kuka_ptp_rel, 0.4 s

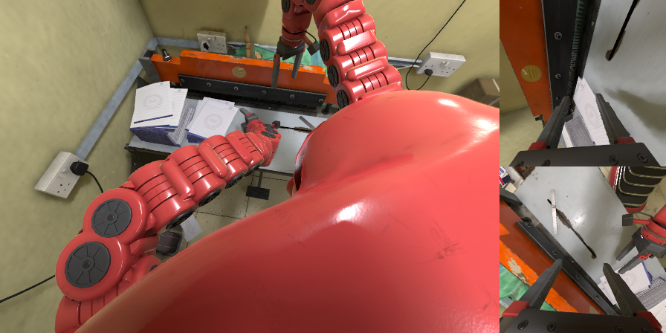R joints 92 35 -36 6 17 -39 -12, 540 -466 260, 0 0 -100, 0 100 0, 80. L joints -16 33 -35 -12 112 17 31, 588 -317 110, 84 -20 -51, -50 12 -86, 50. Torso joints 729. Camera 135 -38 734, 36 -24 -90, -56 -83 0

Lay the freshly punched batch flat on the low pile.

R: PTP_REL {A1 0.05, A2 -0.01, A3 -0.01, A4 0.01, A5 -0.01, A6 -0.01, A7 -0.02}
L: PTP_REL {A1 0.04, A2 0.04, A3 -0.04, A4 -0.03, A5 -0.09, A6 -0.07, A7 0.10}
